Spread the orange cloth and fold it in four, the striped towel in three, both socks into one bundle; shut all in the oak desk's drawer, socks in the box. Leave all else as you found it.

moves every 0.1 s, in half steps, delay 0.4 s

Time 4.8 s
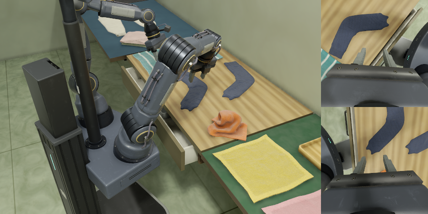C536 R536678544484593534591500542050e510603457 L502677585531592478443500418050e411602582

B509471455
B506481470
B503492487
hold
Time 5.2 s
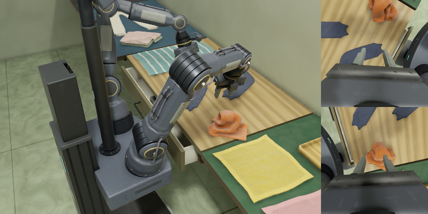C536 R560677511491593536597500523050e517603431 L535677557526593473428500431050e444601573

L497498503
hold
hold
hold
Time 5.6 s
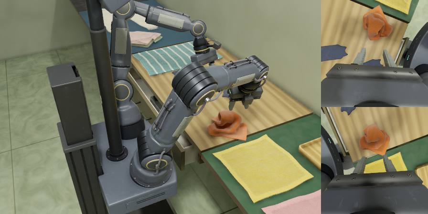C536 R568678493495593537599500514050e517603418 L548677541523593470421500438050e459601566

hold
hold
L497506497503506495484
L496514493507516488500
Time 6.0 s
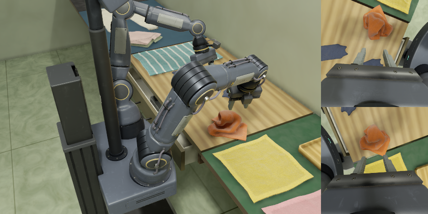C536 R568678493495593537599500514050e518603418 L547677542523593470421500438050e458601566

L495524487515528478500
L496534482522538470500
L495542479525544465500
L494544477524546463500
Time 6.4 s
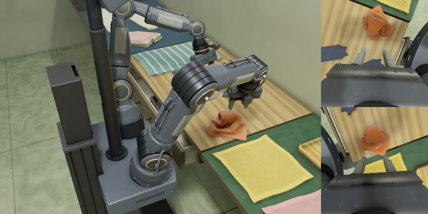C536 R568678493495593537599500514050e518603418 L547678542524592471419503441050e458601566

L493542479524548463500
L493544479526548463500
L494544477526548463500
L494544477525546465500
